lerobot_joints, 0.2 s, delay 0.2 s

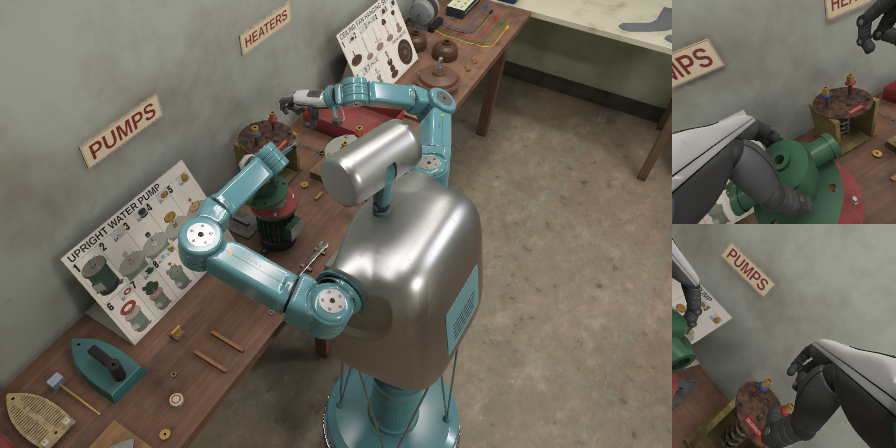R joints 94 72 -54 128 62 -68 46, 540 -268 334, 42 9 -91, 89 19 43, 32, tips 16 14 109, 16 80 109, 6 43 75. L joints 118 15 -87 105 67 -77 102, 513 -70 271, 0 -35 -94, -100 -1 0, 72, tips 16 -3 124, 22 -89 125, 4 -92 125. Torso joints 212. Base. Camera -273 787 1347, 36 -57 -74, -84 -54 0
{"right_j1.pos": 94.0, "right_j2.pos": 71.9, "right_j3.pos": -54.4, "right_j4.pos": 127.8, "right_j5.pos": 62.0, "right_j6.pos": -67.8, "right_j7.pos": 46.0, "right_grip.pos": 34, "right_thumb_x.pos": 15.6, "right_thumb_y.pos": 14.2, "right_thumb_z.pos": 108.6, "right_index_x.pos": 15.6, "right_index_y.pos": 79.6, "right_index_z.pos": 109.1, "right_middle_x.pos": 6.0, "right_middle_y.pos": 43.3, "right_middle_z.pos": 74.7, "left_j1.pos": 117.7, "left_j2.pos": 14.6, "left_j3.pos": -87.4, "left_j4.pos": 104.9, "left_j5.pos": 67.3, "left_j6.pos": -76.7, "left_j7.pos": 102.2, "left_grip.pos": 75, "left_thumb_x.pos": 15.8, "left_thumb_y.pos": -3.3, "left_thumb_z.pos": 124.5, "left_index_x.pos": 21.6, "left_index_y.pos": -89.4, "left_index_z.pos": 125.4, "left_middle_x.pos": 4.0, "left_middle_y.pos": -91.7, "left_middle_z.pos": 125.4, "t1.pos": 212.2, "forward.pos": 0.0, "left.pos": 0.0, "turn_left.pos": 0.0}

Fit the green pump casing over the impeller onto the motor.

{"right_j1.pos": 94.0, "right_j2.pos": 71.9, "right_j3.pos": -54.4, "right_j4.pos": 127.9, "right_j5.pos": 61.9, "right_j6.pos": -67.8, "right_j7.pos": 46.1, "right_grip.pos": 34, "right_thumb_x.pos": 15.4, "right_thumb_y.pos": 13.9, "right_thumb_z.pos": 108.8, "right_index_x.pos": 15.0, "right_index_y.pos": 80.0, "right_index_z.pos": 109.4, "right_middle_x.pos": 6.6, "right_middle_y.pos": 43.0, "right_middle_z.pos": 74.1, "left_j1.pos": 117.8, "left_j2.pos": 10.0, "left_j3.pos": -88.0, "left_j4.pos": 102.7, "left_j5.pos": 66.4, "left_j6.pos": -78.4, "left_j7.pos": 103.8, "left_grip.pos": 59, "left_thumb_x.pos": 18.6, "left_thumb_y.pos": -41.5, "left_thumb_z.pos": 119.4, "left_index_x.pos": 20.4, "left_index_y.pos": -63.4, "left_index_z.pos": 122.5, "left_middle_x.pos": 4.8, "left_middle_y.pos": -76.9, "left_middle_z.pos": 124.0, "t1.pos": 212.4, "forward.pos": -0.1, "left.pos": 0.1, "turn_left.pos": 0.0}
